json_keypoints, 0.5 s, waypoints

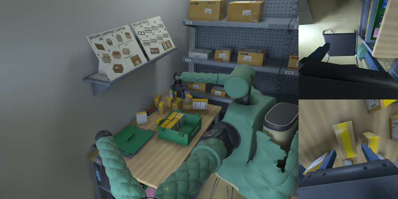R 861 -478 122, 0 -1 -100, 98 21 0, 78. L 474 606 223, 0 0 -100, 0 -100 0, 110. Base. Camera -370 1120 1103, 64 -63 -44, -72 -69 -5
{"right": {"points": [860.6, -477.1, 242.4, 812.6, -487.9, 122.4, 908.8, -467.5, 122.4]}, "left": {"points": [474.1, 605.8, 342.9, 473.7, 540.7, 222.9, 473.8, 670.7, 222.8]}, "base": [0.0, 0.0, 0.000]}

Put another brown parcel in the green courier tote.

{"right": {"points": [857.0, -468.8, 207.8, 810.4, -479.5, 87.2, 906.4, -458.3, 88.3]}, "left": {"points": [474.0, 605.8, 342.7, 473.8, 540.8, 222.7, 473.9, 670.8, 222.7]}, "base": [0.0, 0.5, 0.000]}
